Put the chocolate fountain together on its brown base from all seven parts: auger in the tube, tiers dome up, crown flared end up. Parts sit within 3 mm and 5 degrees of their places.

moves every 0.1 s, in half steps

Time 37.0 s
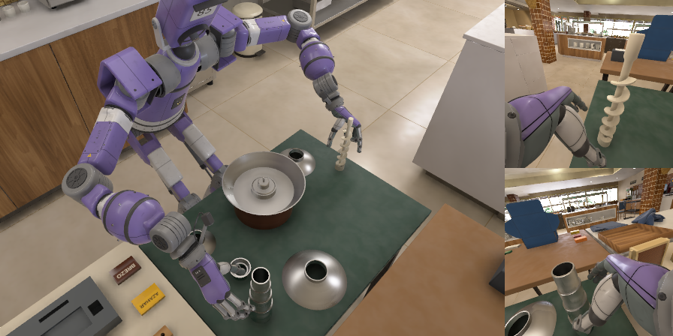C547 R489706346565574514520500402077t515501624i521593625m504593625r488593622e390681405 L574725484484580442404500527060t515505624i515402625m506456574r490459566e537669589

hold
Lt500498500
L498506496t500493500i500506500
L496514489t500488500i500511500
L493530477t500487500i500511500
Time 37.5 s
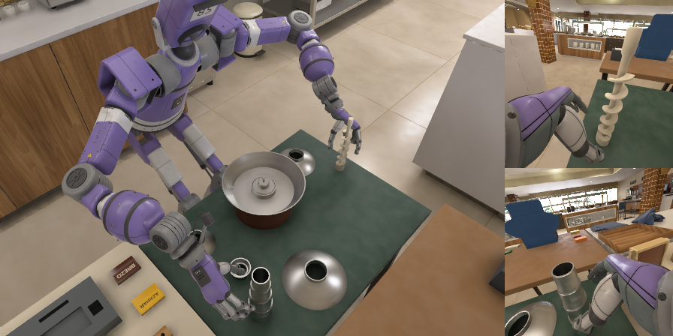C547 R489706346565574514520500402077t515501624i521593625m504593625r488593622e390681405 L573727483484580442404500527047t515495624i515411626m506456574r490459566e538670588

L492542468t500489500i500511500
L490546467t500495500i500504500
L491538473t500496500i500504500
L495526481t500496500i500505500r500500499
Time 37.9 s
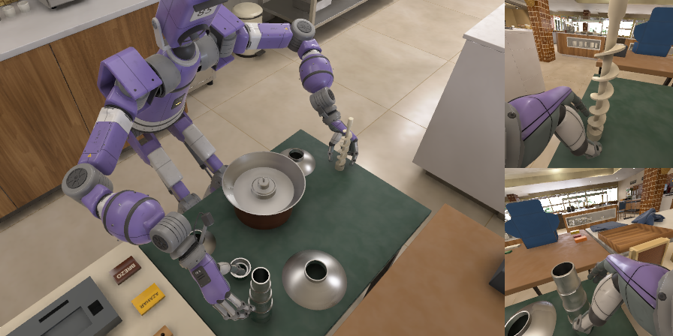C547 R489706346565574514520500402077t515501624i521593625m504593625r488593622e390681405 L571736476483580442404500527034t515487624i515418626m506456574r490459566e540675582

L497516488t501482498i501519498m500500497r500500498
L499508494t500498500i500503500m500501500r500501500
Lt500505500i500495500m500500501r500500501
L500502500r500500501
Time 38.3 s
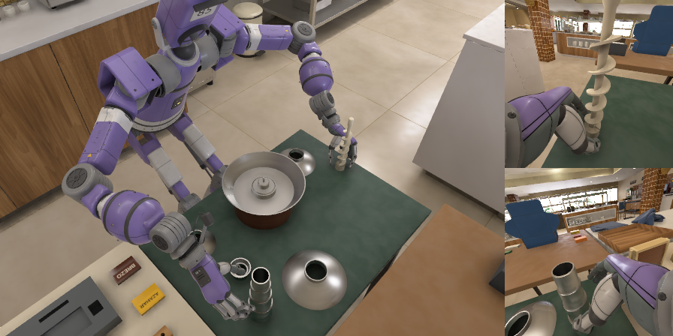C547 R489706346565574514520500402077t515501624i521593625m504593625r488593622e390681405 L571737475484580442404500527029t515484624i515423625m506457574r490460566e540676580

hold
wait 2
Lt500496500i500503500
Lt500494500i500505500
Li500505500
